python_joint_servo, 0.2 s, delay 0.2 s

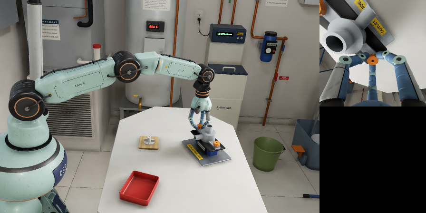R joints -22 63 37 -5 73 -109, 651 252 95, 5 -3 -100, -67 74 -6, 21, tips 0 -18 146, 17 8 146, -18 9 146. Torso joints 302. Base. Camera 474 -980 807, -1 89 -45, 100 4 5
arm.servo_j([-0.384, 1.098, 0.651, -0.092, 1.267, -1.901])
arm.gripper.move(0.021)
arm.move_thumb(0.000, -0.018, 0.146)
arm.move_index(0.017, 0.008, 0.146)
arm.move_middle(-0.018, 0.009, 0.146)
torso.move(0.302)
base.move(0.000, 0.000, 0.000)

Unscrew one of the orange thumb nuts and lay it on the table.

arm.servo_j([-0.387, 1.102, 0.625, -0.096, 1.296, -2.173])
arm.gripper.move(0.007)
arm.move_thumb(0.000, -0.007, 0.141)
arm.move_index(0.003, 0.002, 0.140)
arm.move_middle(-0.002, 0.004, 0.139)
